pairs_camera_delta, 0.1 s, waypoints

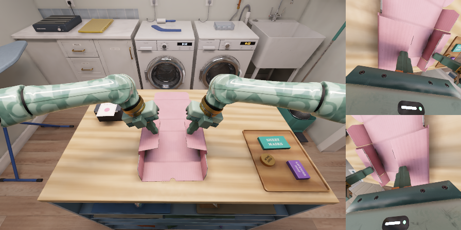R 65 58 555, -38 63 68, 92 26 28, 0. L -68 57 556, 38 62 68, 92 -27 -27, 0. Base. Head 0 47. Camera 554, 0 -68 -73

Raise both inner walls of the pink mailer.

R: position x=-7 y=+3 z=+4 rotation rx=+0.2 ry=-1.0 rz=+0.9 | L: position x=+7 y=+5 z=+5 rotation rx=-0.1 ry=+1.2 rz=-1.1 | base forward=+0 left=+0 turn_left=+0.0 | head pan=+0.2 tilt=-0.1
